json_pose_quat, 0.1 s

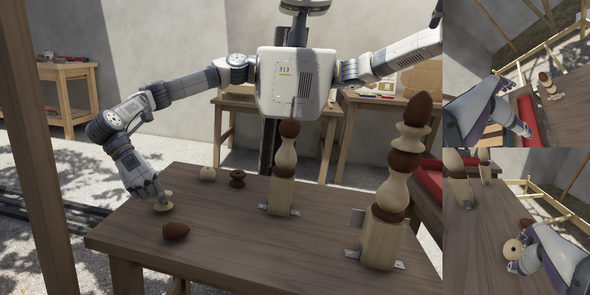R 584 -393 761, -27 36 -89, 81 59 0, 26, tips 15 17 125, 15 73 126, 6 44 74, -10 40 66, -21 40 59. L 588 195 1196, 0 0 -100, -100 0 0, 96, tips 15 12 123, 21 -106 124, 4 -106 125, -13 -107 122, -28 -104 102. Base. Camera 1185 -204 1131, -93 -6 -35, -8 100 4
{"right": {"position": [0.584, -0.393, 0.761], "rotation": [0.207, -0.444, -0.866, -0.103], "gripper": 0.026, "thumb": [0.015, 0.017, 0.125], "index": [0.015, 0.073, 0.126], "middle": [0.006, 0.044, 0.074], "ring": [-0.010, 0.040, 0.066], "little": [-0.021, 0.040, 0.059]}, "left": {"position": [0.588, 0.195, 1.196], "rotation": [0.000, 0.707, -0.707, 0.000], "gripper": 0.096, "thumb": [0.015, 0.012, 0.123], "index": [0.021, -0.106, 0.124], "middle": [0.004, -0.106, 0.125], "ring": [-0.013, -0.107, 0.122], "little": [-0.028, -0.104, 0.102]}, "base": [0.000, 0.000, 0.000]}

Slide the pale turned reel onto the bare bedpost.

{"right": {"position": [0.584, -0.393, 0.762], "gripper": 0.008, "thumb": [0.016, 0.031, 0.122], "index": [0.017, 0.061, 0.122], "middle": [0.006, 0.043, 0.071], "ring": [-0.010, 0.040, 0.063], "little": [-0.021, 0.040, 0.057]}}
